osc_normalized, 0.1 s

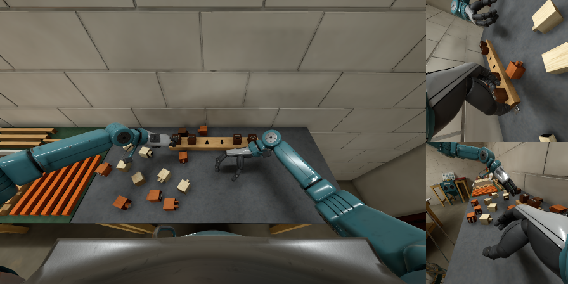R 359 -53 102, -65 40 -65, 53 85 0, 59, tips 15 10 125, 21 84 125, 4 84 125. L 505 220 97, 44 7 -89, -15 99 1, 51, tips 15 -13 125, 21 -79 125, 4 -80 125. Base. Camera 108 1 640, 61 0 -79, 0 -100 0

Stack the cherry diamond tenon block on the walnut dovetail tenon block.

[-0.002, 0.007, 0.003, -0.002, 0.001, 0.005, -0.24, 0.000, 0.000, 0.000, 0.000, 0.000, 0.000, 0.000, 0.000, 0.000, -0.139, 0.088, 0.007, -0.027, 0.068, 0.170, -0.23, 0.000, 0.009, 0.000, 0.000, -0.010, 0.000, 0.000, -0.008, 0.000, 0.000, 0.000, 0.000]
